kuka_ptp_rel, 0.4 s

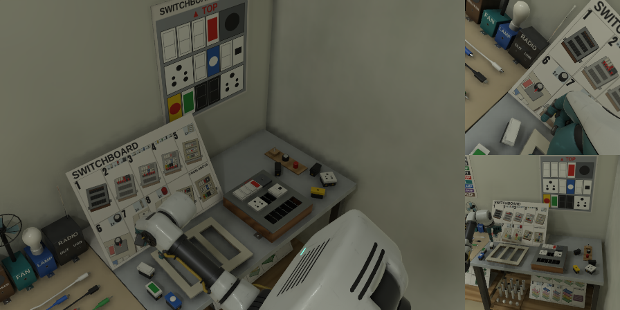R joints 30 11 86 6 -79 6, 585 -317 91, -2 -1 -100, 99 -13 -2, 35, tips 15 12 124, 15 81 126, 7 43 74, -10 40 66, -21 39 60. Torso joints 368. Base. Camera -24 244 1051, 42 -66 -63, -84 -54 0

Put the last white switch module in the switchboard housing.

PTP_REL {A1 -0.06, A2 -1.79, A3 -4.41, A4 2.50, A5 5.15, A6 -7.03}
GRIP(34.7)
